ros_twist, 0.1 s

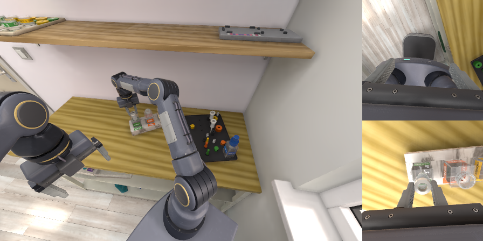R 614 -369 155, 0 0 -100, -52 -85 0, 32. L 308 -25 369, 0 0 -100, 0 -100 0, 110. Base. Head -54 47. Camera 20 -65 730, 40 -55 -74, -81 -59 0

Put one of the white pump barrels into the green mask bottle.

right_twist: {linear: {x: 0.000, y: 0.000, z: 0.000}, angular: {x: 0.00, y: 0.00, z: 0.00}}
right_gripper: {position: 0.045}
left_twist: {linear: {x: 0.000, y: 0.000, z: 0.000}, angular: {x: 0.00, y: 0.00, z: 0.00}}
left_gripper: {position: 0.110}
cmd_vel: {linear: {x: 0.000, y: 0.000}, angular: {z: 0.00}}
head: {pan: 0.00, tilt: 0.00}
